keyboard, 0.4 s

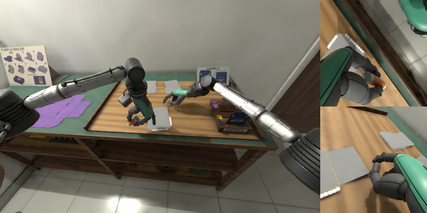R 43 419 447, -30 95 -8, -67 -15 73, 0, tips 33 78 95, 29 110 121, 6 40 64, -10 37 59, -22 37 55. L -136 356 310, -66 75 7, -75 -66 8, 12, tips 16 -32 124, 21 -59 127, 4 -58 126, -16 -137 106, -20 -37 55. Base. Head 18 29. Camera 1204, -5 67 74, 100 7 0

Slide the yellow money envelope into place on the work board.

R> a3 f16 s3 k1 L> d15 f23 s5 i7 e1 l1 x12
